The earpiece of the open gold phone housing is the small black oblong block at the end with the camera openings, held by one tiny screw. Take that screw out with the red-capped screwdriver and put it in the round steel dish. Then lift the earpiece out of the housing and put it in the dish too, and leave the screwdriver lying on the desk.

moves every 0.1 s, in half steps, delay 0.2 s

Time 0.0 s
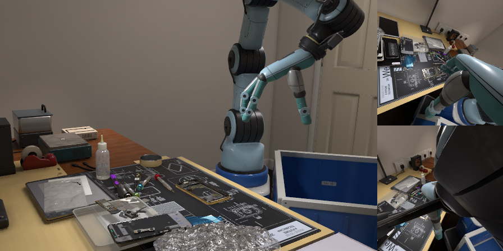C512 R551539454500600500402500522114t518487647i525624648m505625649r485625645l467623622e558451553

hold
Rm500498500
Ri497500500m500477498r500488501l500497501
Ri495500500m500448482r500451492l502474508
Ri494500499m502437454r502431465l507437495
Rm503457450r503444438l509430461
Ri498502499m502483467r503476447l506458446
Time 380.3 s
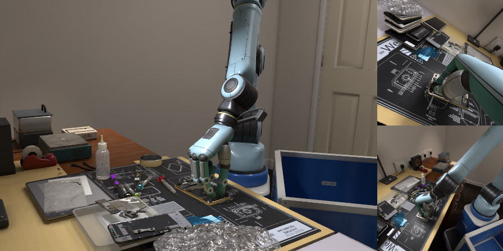C512 R518587457513599492417506445000t518543648i519568649m508552588r488548578l474547571e550454559

hold
R500502500
hold
hold
R500502500
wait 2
R501504501
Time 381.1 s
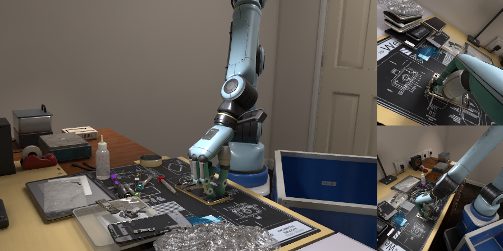C512 R518587457513599492417506445000t518543648i519568649m508552588r488548578l474547571e550454559

hold
R500500500
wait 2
Ri500501501
hold
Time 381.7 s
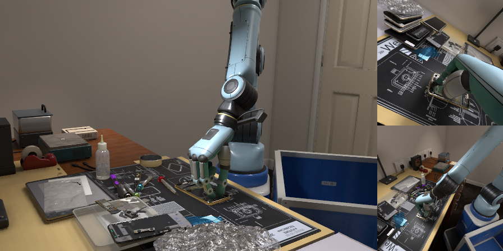C512 R518587457513599492417506445000t518543648i519568649m508552588r488548578l474547571e550454559

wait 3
R503500500
R503500500499500501500
R504500502497500503500
hold
Ri499501500
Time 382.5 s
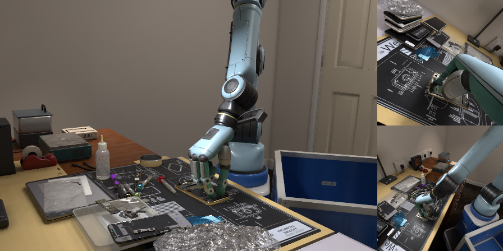C512 R518587457513599492417506445000t518543648i519568650m508552588r488548578l474547571e550454559

R500502500499500501500i499500499
Ri500500499
hold
R500502500
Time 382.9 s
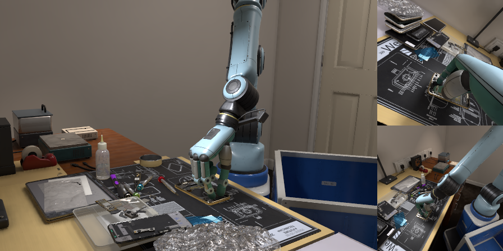C512 R518587457511599491417504445000t518543648i519569650m508552588r488548578l474547571e550455560

R500504500
hold
R500500500
Rt500500499
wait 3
Rt500500501
hold
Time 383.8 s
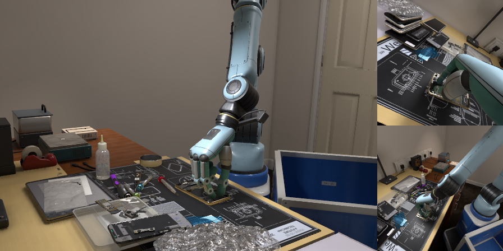C512 R518587457511599490417504445000t518543647i519568649m508552588r488548578l474547571e550455560

hold
R501504501t500501500
Rt500505500i500497501
Rt500506500
R500502500t500506500i501495500
Rt501503499i501495499
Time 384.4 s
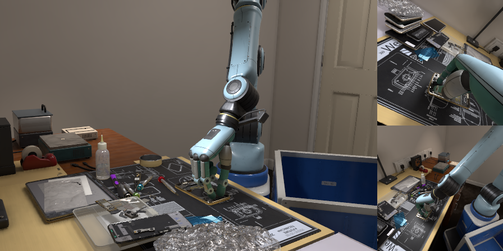C512 R518587457511599490417504445000t518545648i519568650m508552588r488548578l474547571e550455560

Rt501507497i501493497m500500498r500500499l500500499
Rt500508497i501492497m500500496r500500496l501500497
hold
Rt501509497m500500496r500500496l501501497
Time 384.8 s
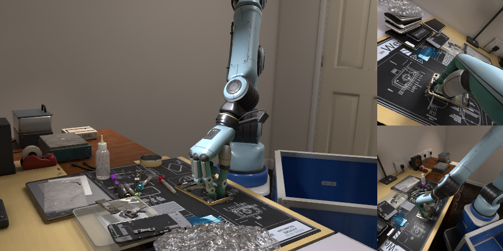C512 R518587457511599490417504445000t518545649i519567650m508552588r488548578l474547571e550455560

R500504500m500500496r500500497l500500497
Rm500500496r500500497l500500497
Rm500500496r500501497l500501497
R501502501
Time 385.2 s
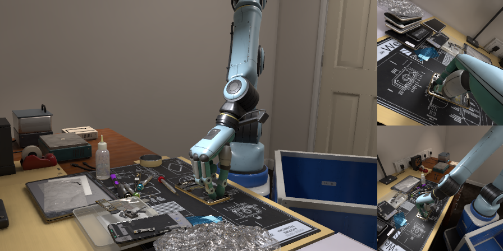C512 R518587457511599490417504445000t518545649i519567650m508552582r489548573l475548566e550455560

hold
Rm500501499r499502499
R500502500
hold
hold
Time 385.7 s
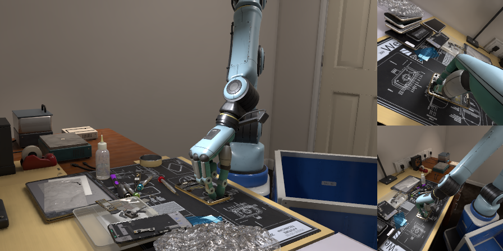C512 R518587457511599490417504445000t518545649i519567650m508553578r488550570l474549563e550455560

hold
R500504503494500497500
R498504504492500494500
R498504504488500492500
R498504504488500492500
R498504504488500492500
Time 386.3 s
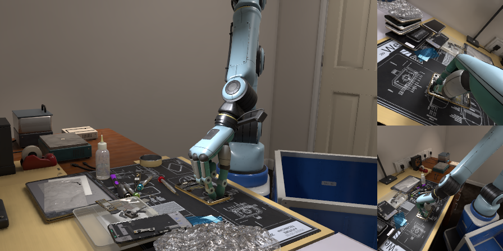C512 R518587457513598487417504445000t518545649i519567650m508553578r488550570l474549563e550455561

R498502504488500492500
R498502504488500492500
R498504504488500492500
R498504504488500492500
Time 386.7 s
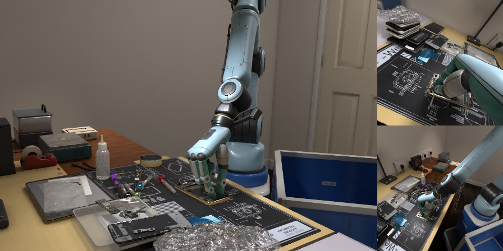C512 R518587457517596479417503444000t517545648i519566650m508553578r488550570l474549563e551457565

R498502504488500492500
R498502504488500492500
R498502504488500492500
R497502506488500492500
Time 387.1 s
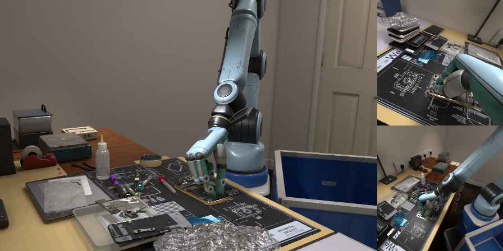C512 R518587458521594472417502444000t517545648i519567650m508553578r488550570l474549563e552460570

R498502504489500494500
hold
Rt500504499i500496499
R500500500i500497499m500500501r500499500
